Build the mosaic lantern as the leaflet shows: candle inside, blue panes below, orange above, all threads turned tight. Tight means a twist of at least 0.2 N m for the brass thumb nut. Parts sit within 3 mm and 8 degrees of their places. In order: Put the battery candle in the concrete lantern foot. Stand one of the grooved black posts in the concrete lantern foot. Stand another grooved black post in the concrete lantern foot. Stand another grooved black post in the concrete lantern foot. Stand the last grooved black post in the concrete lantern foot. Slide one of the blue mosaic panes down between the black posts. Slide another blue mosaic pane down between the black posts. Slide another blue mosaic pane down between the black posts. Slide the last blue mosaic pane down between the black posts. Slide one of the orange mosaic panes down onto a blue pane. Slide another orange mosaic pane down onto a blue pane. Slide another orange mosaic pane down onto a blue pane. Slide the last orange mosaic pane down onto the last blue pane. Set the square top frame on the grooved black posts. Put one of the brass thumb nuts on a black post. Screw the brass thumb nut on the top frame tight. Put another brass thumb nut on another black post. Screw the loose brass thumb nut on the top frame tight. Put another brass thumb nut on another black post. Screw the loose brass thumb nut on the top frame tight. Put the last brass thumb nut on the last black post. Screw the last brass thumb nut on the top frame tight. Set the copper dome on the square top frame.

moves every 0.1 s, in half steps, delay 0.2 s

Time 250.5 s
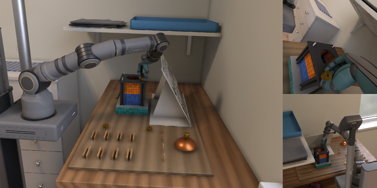C520 R506590548500600500453500588019t513524604i520555606m505555605e448554501

R501498499501624499500t500510497i499496498m500495498
R501498499501626499500t500511497i499495498
R501500499501626499500
R501500499500622500500
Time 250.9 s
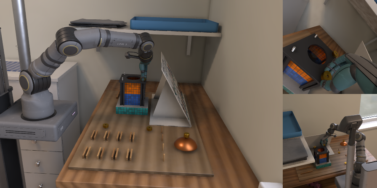C520 R506590548500600499522501598019t512523604i520555605m505555605e432538490

R501500499500616500500t501509498i500496500
R501498499500610500500t501507499i500497500m500496499
R501498499500608500500t501508498
R501498499500610500500t502509498i499496499
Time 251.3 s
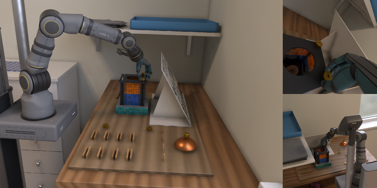C520 R506590548499600499584501554019t512524604i520554605m505555605e415524503

R503498497500616497500t502510497m500495498
R503500497500622497500i499495498m499494498
R503498497499626499500
R503498497499628499500t501507498i499497499m500496499
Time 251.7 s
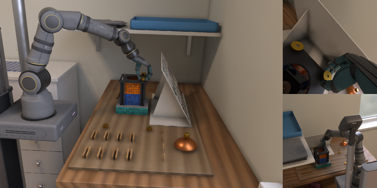C520 R506590548499600500599501486019t512524604i521555606m506556605e413523513

R503498497499628499500m500497499
R500498497499624499500t501510498
R500500497500608500500t502511497m500496498
R500500497500584500500t502509498m500497499
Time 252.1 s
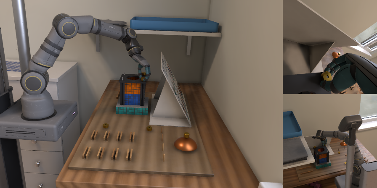C520 R506589548500600500558500418019t512522604i520554605m505555605e425530523

R500500497501548501500t501502500i500499500m500499500
R500500497501514501500t500499500i500501500m500501500
R500500497501474501500t500498500i500501500e489480480
R500500497500444500500t500498500i500502500m500502500
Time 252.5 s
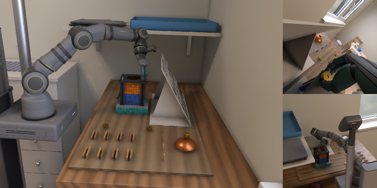C520 R506589548501600500505500400019t512523604i520554605m505555606e436542531

R499500499500412500500t500497500i500503500m500503500
R499500499500392500500t500495500i500506500m500506500
R497498497501380501500t501495500
R499498499501378501500t501498500i500504500m500503500
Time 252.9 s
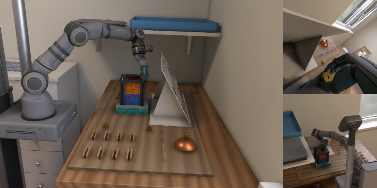C520 R506590548500600500534500406025t512520605i520556605m505557606e431536526

R499498499503378500500
R499500499501378499500t500501500
R500500497501382499500
R503500497501388499500
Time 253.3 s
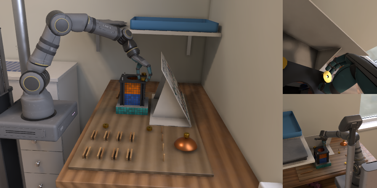C520 R506590548499600500590501457033t513516604i520561605m505562605e417525516

R504498499503392500500
R504498499503394500500e534516435
R504496499503390500500
R504494499504384501500
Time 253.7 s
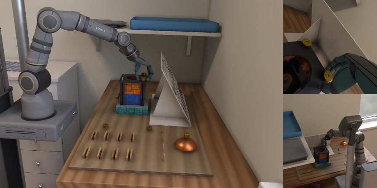C520 R505590548500600499596501529033t513517605i520561605m505562605e411523509

R503494500504378501500
R503496500504376501500
R501498499503376500500
R501500499501376501500
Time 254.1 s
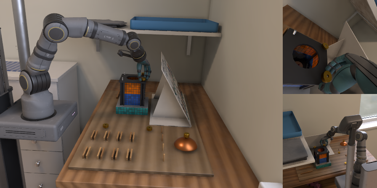C520 R506590548500600499551501586033t513517605i520561605m505562605e424531494

R500502497501386501500t500505500i500495500m500495500
R500504497501406501500
R499502499500432500500t500505500i500495500m500494500
R499500499499462501500t500505500i500495500m500494500
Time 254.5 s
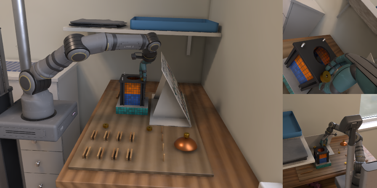C520 R506589548501600500475500597031t513518605i520561605m505561605e443548495

R499500499499484501500t500504500i500499500m500494500
Rt500502500i500501500m500499500
Rt500503499i499497499m500498499
Rt501507498i499494499m500496498
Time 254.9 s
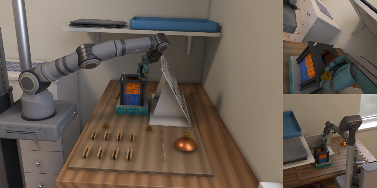C520 R506590548500600501446499584020t513523605i520556606m505555606e449556504

Rt501510497i499493498m500494497
hold
R500498497500512500500
R500498497500536500500
R500496497500568500500i499495499
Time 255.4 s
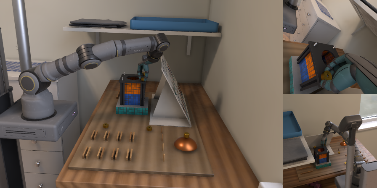C520 R506590548500600500446500584019t513524604i520555605m505554605e450556504

R499496499500598500500
R499496499500616500500
R499498499500624500500
R499498499500626500500
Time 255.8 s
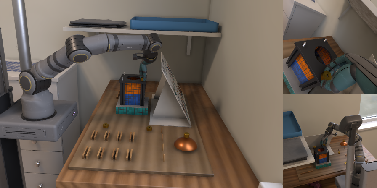C520 R506590548500600500490500599019t512524604i520555605m506554605e442547494

R499498499500628500500
R499500499500624500500
R499500499499618499500
R499498499499612499500
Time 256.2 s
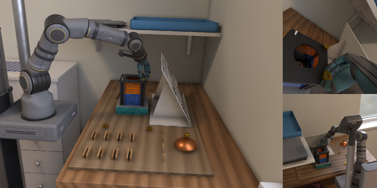C520 R506590548499600500565501576018t512524604i520555605m506554605e423530495

R500498500500610497500
R500498500501610499500
R501498499499614499500
R501498499499622499500
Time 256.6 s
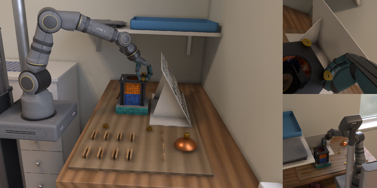C520 R506590548499600500599501514018t512524604i520555605m506554605e412523510

R503498500497626497500
R503498500497628497500t503510498
R503498497497626500500e588560551
R501498499497626500500
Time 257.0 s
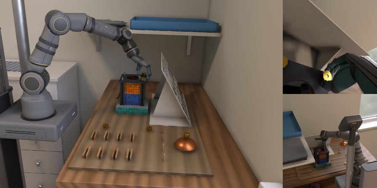C520 R506590548500600501581501441019t511523604i520555605m506554605e417525517

R501498499497612500500
R501498499497592500500t504509497i500497499m499497499
R501498499500556500500t502504499i500499500m500499500
R501500499500522500500t500499500i500501500m501500500
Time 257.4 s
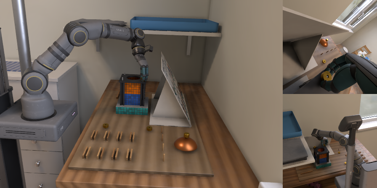C520 R506590548500600500518500402019t511523604i520554605m506554605e433537527

R500498497500482500500t500499500m501501500
R501500499500450500500t500498500i500502500m500502499
R501498499500418500500t501498500i500503500
R500498497500394500500t501495500i500505500m500504500
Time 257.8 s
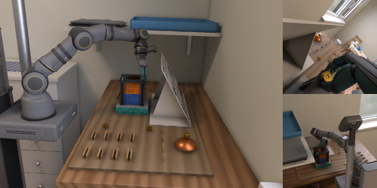C520 R506590548500600500510500400022t511521604i520555605m506555605e436542530

R499498499500380500500t501496500m500505500
R497498497500374500500i500503500
R499500499500374500500t501499500m500503500
R499500499503374500500t501500500i500501500
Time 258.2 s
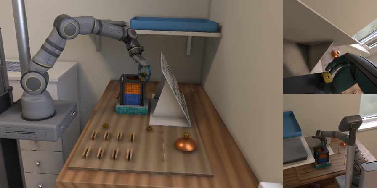C520 R506590548500600500570500429030t512517604i520560605m506560605e424530522

R500500500503380500500
R501498499503388500500m500500501e482490456
R504498499501394499500
R506500497503394500500
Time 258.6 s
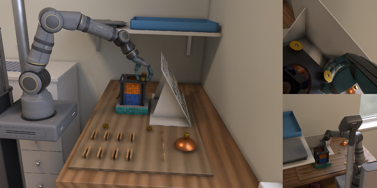C520 R505590548499600500600501500032t512517604i520561605m506562605e412523513

R504498499503390500500
R503496500504384501500e573550404
R503494500504378501500
R503496497504374501500
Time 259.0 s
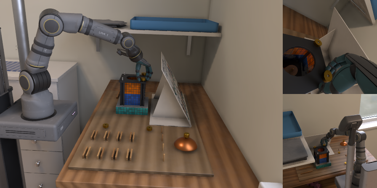C520 R506590548500600498577501564032t513517604i520561605m506562606e415524503

R503498497504374501500
R501500499503374500500
R501502499501380501500t500503500i500497500m500496500
R499502499500396500500t500505500i500495500m500494500
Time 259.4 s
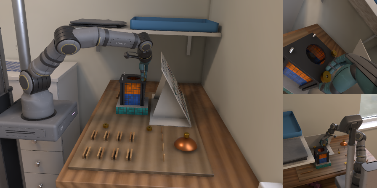C520 R506589548500600500506500600032t513517604i520561605m506562606e433539490

R499504499499420501500
R499500499499452501500t500504500i500495500m500494500
R499500499499478501500t500504500i500495500m500499499
Rt500504500i500497500
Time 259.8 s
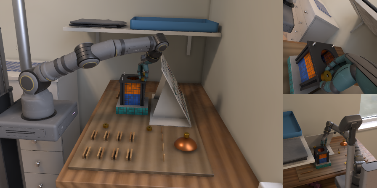C520 R506590548500600500447500585023t513521604i520557605m506557606e449555501

Rt500502500i500499500m500497499
Rt501506499i499497499m499494499
Rt501506498
Rt501508498i499495499m500493499
R501498499500506500500m500494498
R501498499500530500500
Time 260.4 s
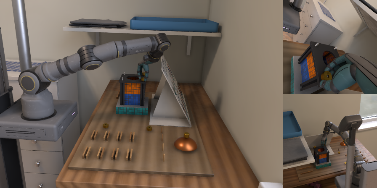C520 R506590548500600500442500582020t513523604i520555605m505555606e450558506

R501498499500558500500t500508498i500496499
R500498497501590499500t500509498i500495499
R500498497501612499500t500510497m500494498
R500498497501624499500t500511497i499494498m500493498
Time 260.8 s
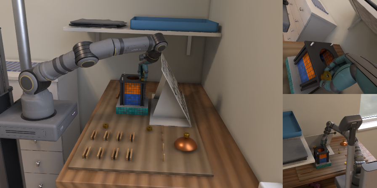C520 R506590548500600500463500593019t513523604i520555606m505554606e448554500

R500498497500626500500
R501500499500628500500
R500500497500626500500
R500500497500622500500
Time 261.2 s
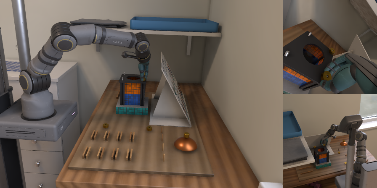C520 R506590548500600499538501592019t513523604i520554605m506554606e430536491

R500500497500616500500t501508498i499497499m499495498
R500500497500612500500t501509498m499494498
R500500497500610500500t501510498i499496499
R500500497500614500500t501511497m500493497
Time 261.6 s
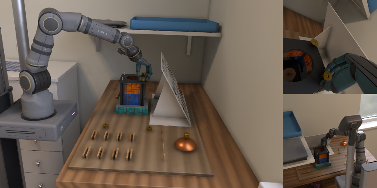C520 R506590548499600500592501539019t513523604i520554605m505554606e414523505

R501498499499620499500
R503498497497624497500i499495498
R503498497496626499500e574540542
R501498499497626500500
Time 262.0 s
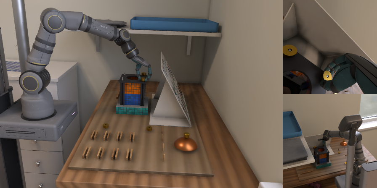C520 R506590548499600501594501467019t513523604i520554605m506554606e413523514

R501498499500626500500
R500500497500616500500
R499500499499598501500i500497500m499494498
R499500499499564501500t501506499i500499500m500497499
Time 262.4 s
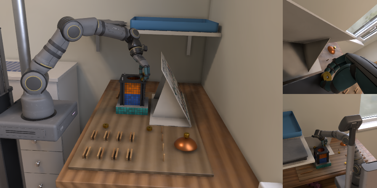C520 R506590548500600501541501409019t512522604i520553604m506554605e428532523

Rt501500500i500500499m501500500
R500500497500488500500t500499500i500501500m500501500
R499500499500456500500t500498500i500502500m500501500
R500498497500424500500t500498500i500503500m500502499
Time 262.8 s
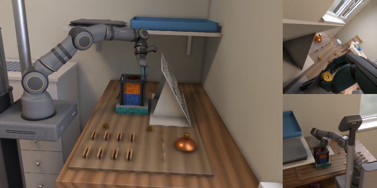C520 R506590548501600500506500400021t512521604i520554604m506555606e436542530

R500498497501400501500t500496500i500503500m500503500
R500498497500384500500t501495500i500505501m500506500
R499498499500378500500t501497500
R499500499500376500500t501499500i500504500
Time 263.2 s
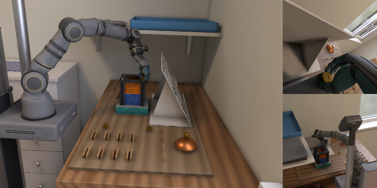C520 R506590548500600500554500416026t512518604i520557605m506558606e428533524

R499500499501376501500i500502500
R499500499503380500500
R501498499503386500500e477492458
R503498497501392499500
